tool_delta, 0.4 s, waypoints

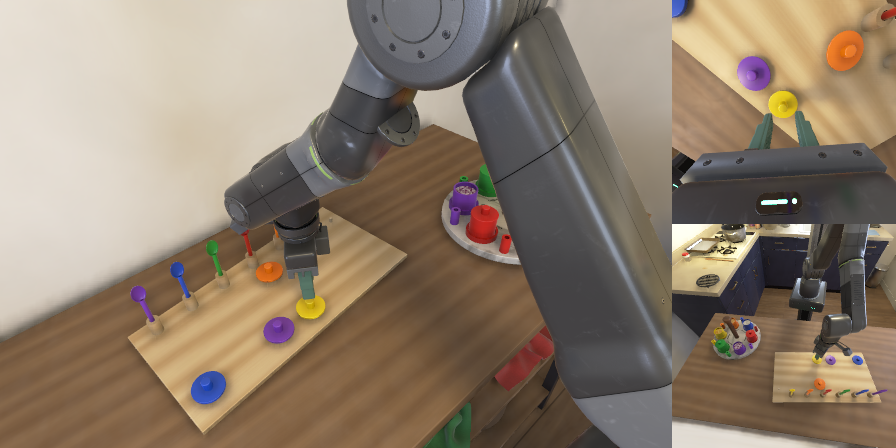R -87 552 506, 1 100 0, -10 0 100, 32. Base. Camera 631, -4 64 77, 100 7 0

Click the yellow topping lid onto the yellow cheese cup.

R504498510500501500500 B500500500
